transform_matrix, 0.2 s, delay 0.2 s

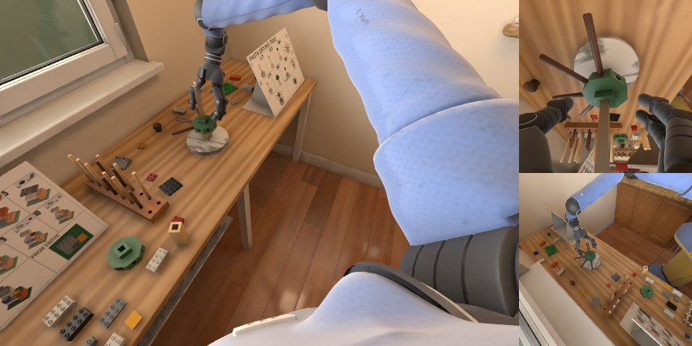R 934 -151 152, -26 39 -88, -83 -56 0, 108, tips 0 -66 177, 15 64 178, -15 64 178. Base. Camera 129 -36 687, 59 -26 -76, -40 -91 0
matrix: 0.490 -0.831 -0.262 0.934 -0.733 -0.556 0.391 -0.151 -0.471 0.000 -0.882 0.152; gripper: 0.108; thumb: 0.000 -0.066 0.177; index: 0.015 0.064 0.178; middle: -0.015 0.064 0.178
base: 0.000 0.000 0.000

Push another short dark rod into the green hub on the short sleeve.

matrix: 0.490 -0.831 -0.264 0.934 -0.733 -0.557 0.390 -0.152 -0.471 0.003 -0.882 0.154; index: 0.015 0.065 0.178; middle: -0.015 0.065 0.178
